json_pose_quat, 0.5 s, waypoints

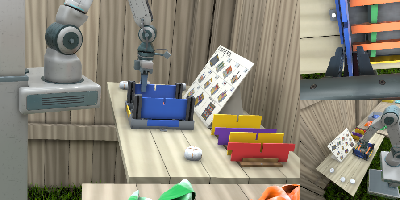R 380 -78 101, 0 1 -100, -36 -93 0, 22. Base. Camera -481 -1554 544, 50 82 -28, 86 -50 8
{"arm": {"position": [0.380, -0.078, 0.101], "rotation": [0.002, -0.983, 0.182, 0.003], "gripper": 0.022}, "base": [0.000, 0.000, 0.000]}

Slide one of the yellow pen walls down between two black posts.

{"arm": {"position": [0.386, -0.091, 0.155]}}
